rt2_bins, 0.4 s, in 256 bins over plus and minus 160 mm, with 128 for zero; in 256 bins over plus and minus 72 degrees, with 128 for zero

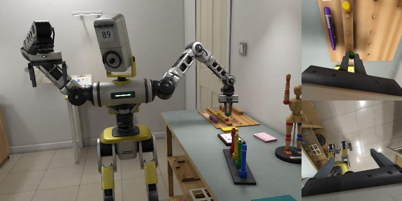R 282 -289 398, 0 0 -100, 0 -100 0, 110. L -98 635 73, 0 0 -100, 25 97 0, 16. Base. Camera 1336 -9 559, -96 11 -24, 13 99 -5

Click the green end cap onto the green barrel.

0 128 128 128 128 128 128 0 199 150 140 128 128 128 254 128 128 128
